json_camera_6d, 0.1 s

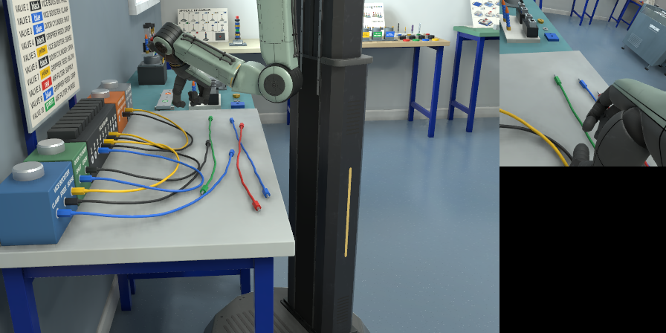R -195 -185 1682, -22 87 45, 74 -16 66, 10, tips 22 36 129, 23 78 130, 8 52 89, -13 48 80. Base. Camera 1357, -1 -94 -35
{"arm": {"position": [-0.195, -0.185, 1.682], "rotation": [-0.639, -0.475, 0.605, 0.738, -0.159, 0.655], "gripper": 0.010, "thumb": [0.022, 0.036, 0.129], "index": [0.023, 0.078, 0.130], "middle": [0.008, 0.052, 0.089], "ring": [-0.013, 0.048, 0.080]}, "base": [0.000, 0.000, 0.000]}

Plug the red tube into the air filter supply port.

{"arm": {"position": [-0.159, -0.190, 1.700], "rotation": [-0.521, -0.528, 0.671, 0.829, -0.124, 0.546], "gripper": 0.010, "thumb": [0.022, 0.036, 0.129], "index": [0.023, 0.077, 0.130], "middle": [0.008, 0.052, 0.089], "ring": [-0.013, 0.049, 0.079]}, "base": [0.000, 0.000, 0.000]}
